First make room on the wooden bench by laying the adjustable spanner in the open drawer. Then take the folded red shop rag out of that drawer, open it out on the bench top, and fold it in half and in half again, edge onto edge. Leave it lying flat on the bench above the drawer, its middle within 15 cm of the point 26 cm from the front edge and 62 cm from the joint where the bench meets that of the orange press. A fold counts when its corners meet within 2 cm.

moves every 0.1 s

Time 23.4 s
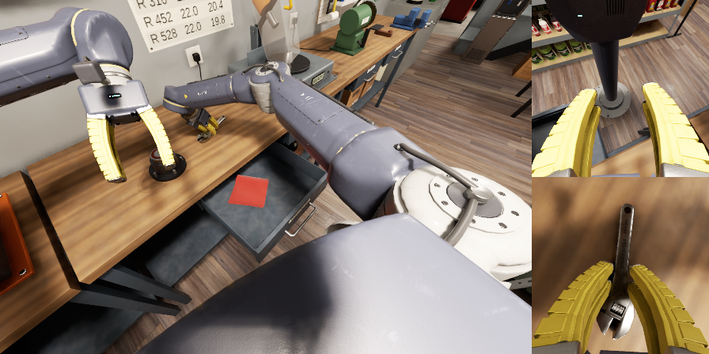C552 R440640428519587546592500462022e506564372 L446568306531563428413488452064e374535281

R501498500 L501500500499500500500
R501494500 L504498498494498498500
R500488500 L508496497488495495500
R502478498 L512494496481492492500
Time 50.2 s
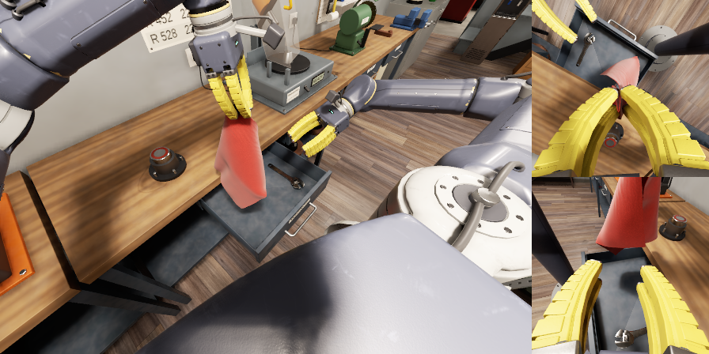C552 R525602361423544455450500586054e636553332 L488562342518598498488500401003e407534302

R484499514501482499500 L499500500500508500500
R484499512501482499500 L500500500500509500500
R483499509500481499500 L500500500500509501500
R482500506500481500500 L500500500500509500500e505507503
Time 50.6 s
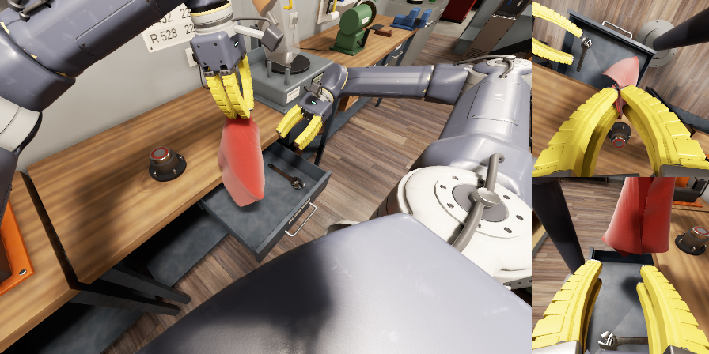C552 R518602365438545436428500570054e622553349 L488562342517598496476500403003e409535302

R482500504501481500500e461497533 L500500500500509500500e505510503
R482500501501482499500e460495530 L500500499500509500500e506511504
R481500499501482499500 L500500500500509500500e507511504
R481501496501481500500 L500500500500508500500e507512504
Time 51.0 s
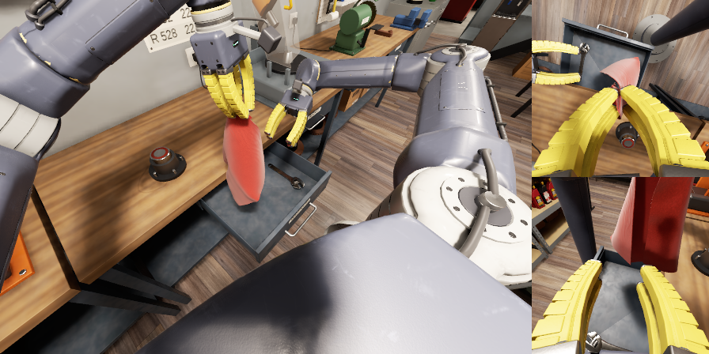C552 R510602366457546422412500548054e606552362 L488562342517598494463501407003e411540304

R480501495500481500500 L500500500500507500500e507510503
R480501495500482499500 L500500500500506500500e506508503
R481500495501483499500 L500500500500505500500e504505502
R485500496501487500500 L500500500500504501500e503503501
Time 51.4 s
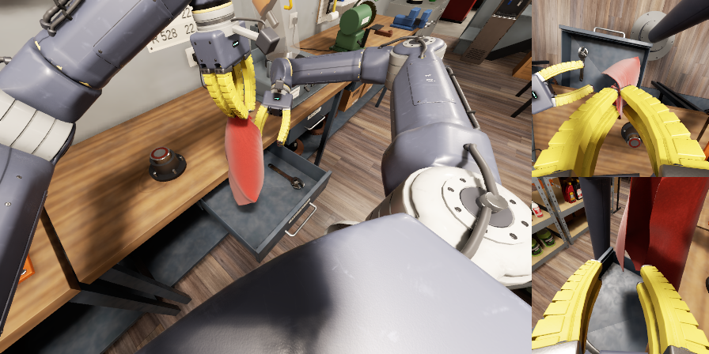C552 R502602364479547414403500524054e588551371 L488562342516598492455500410003e413543305

R490500497500491500500
R496501498500495500500 L501500499500501500500
L500500500
R500500500
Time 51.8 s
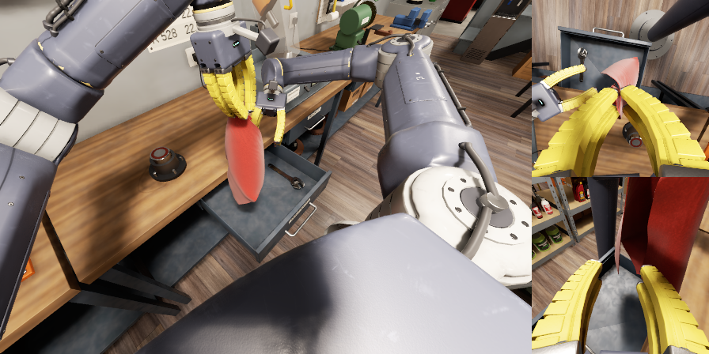C552 R500602363484547413402500518054e582551374 L488562342516598492454500411003e414544305

hold
hold
hold
hold
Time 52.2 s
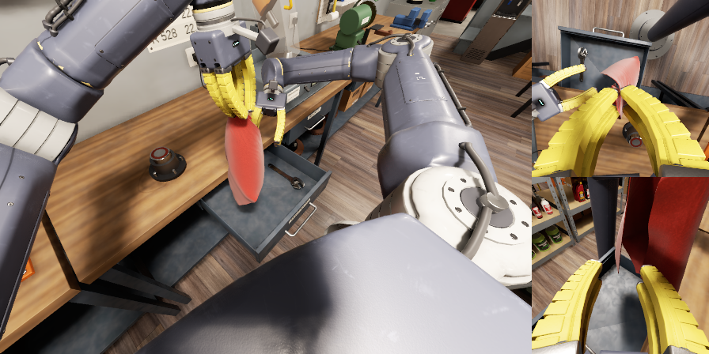C552 R500602363484547413402500518054e582551374 L488562342516598492454500411003e414544305

hold
hold
hold
hold
hold
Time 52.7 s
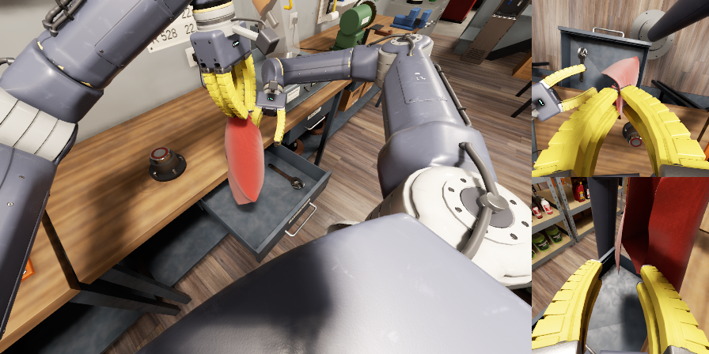C552 R500602363484547413402500518054e582551374 L488562342516598492454500411003e414543305

hold
hold
hold
R502506492
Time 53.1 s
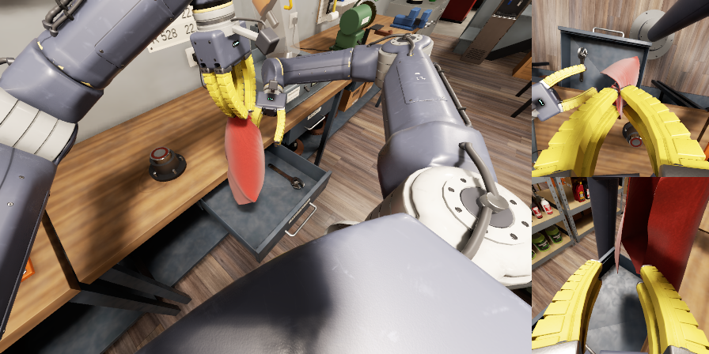C552 R500602363484547413402500518054e582551374 L488562342516598492454500411003e414543305

R503512484
R502514479
R499513479500501500460
R498512479500501500460
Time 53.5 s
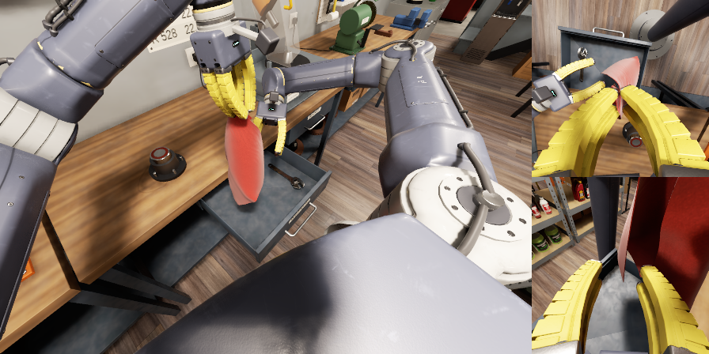C552 R501607356484547413402500518054e585554373 L488562342516598492454500411003e414544305

R497512479500500500460
R496510481500500500460
R497509484500500500460
R499505490
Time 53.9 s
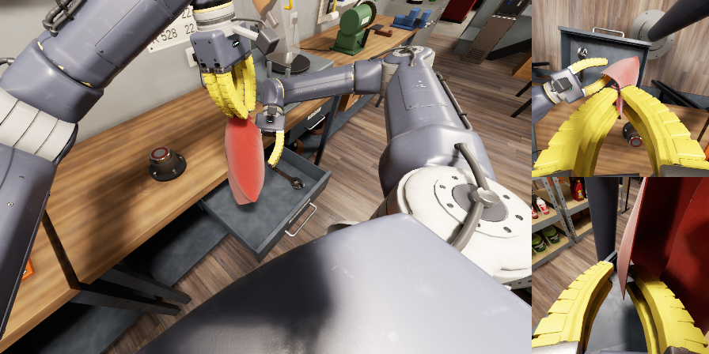C552 R499612348484547413402500518016e586556372 L488562342516598492454500411003e414544305

hold
hold
hold
hold
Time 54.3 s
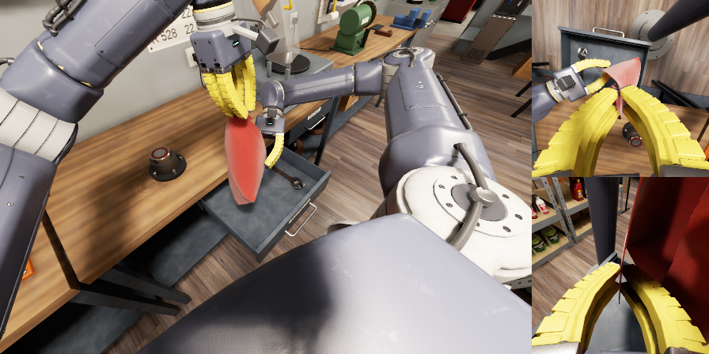C552 R499612347484547413402500518000e586557372 L488562342516598492454500411003e414544305

hold
hold
hold
hold
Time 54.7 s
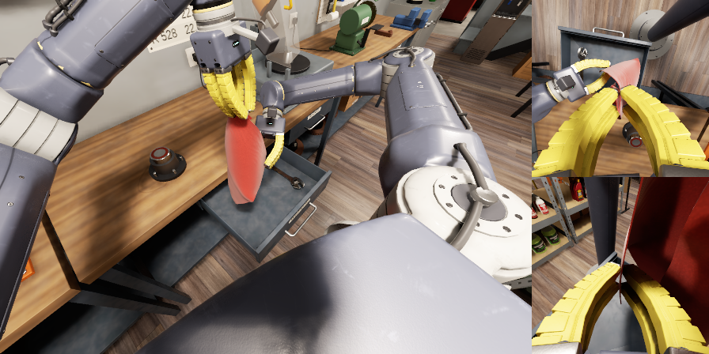C552 R499612347484547413402500518000e586557372 L488562342516598492454500411003e414543305

hold
hold
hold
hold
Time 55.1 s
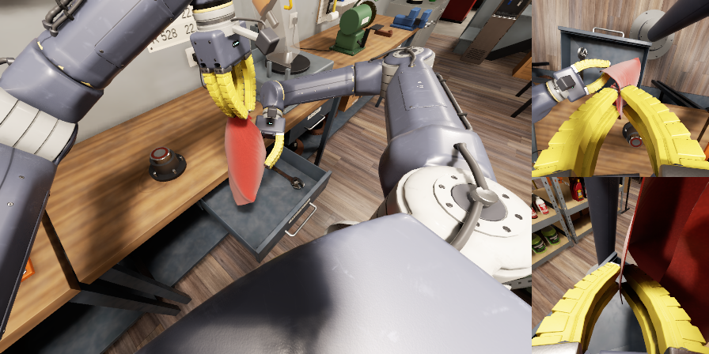C552 R499612347484547413402500518000e586557372 L488562342516598492454500411003e414543305

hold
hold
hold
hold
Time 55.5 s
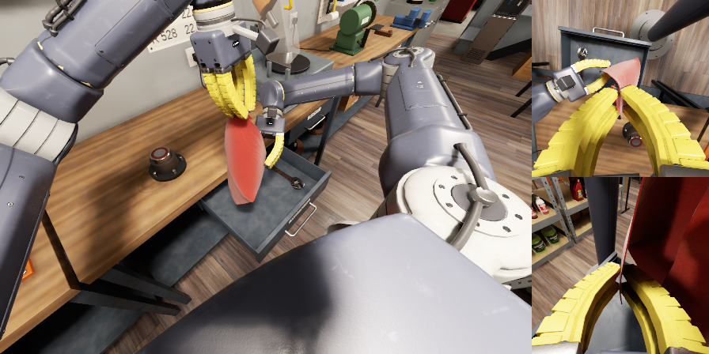C552 R499612347484547413402500518000e586557372 L488562342516598492454500411003e414543305

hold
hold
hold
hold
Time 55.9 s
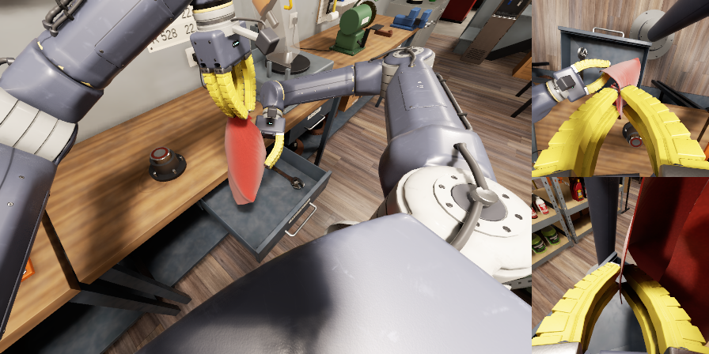C552 R499612347484547413402500518000e586557372 L488562342516598492454500411003e414544305

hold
R501497505503502500500 L499502502500491500500
R503494511506504499500 L498504505500481500500
R505493518509506499500 L497505508500473500500
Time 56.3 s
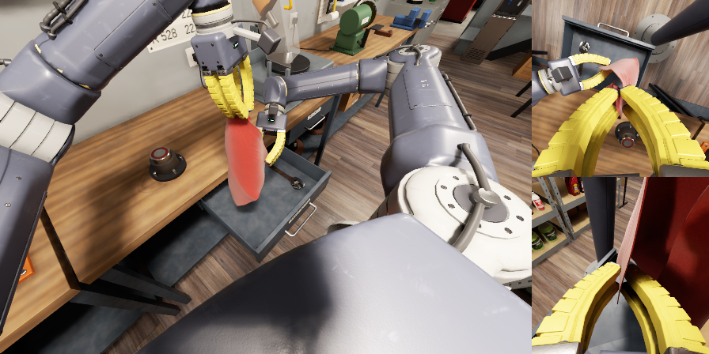C552 R500611350481552417402500522000e588555371 L487563343517598495471500404003e413544305

R506492522512508499500 L496506510500468500500
R508491525514509499500 L496507510500465500500
R508489527515509498500 L496507510500464500500e491499497
R508489528515509498500 L496507510500464500500
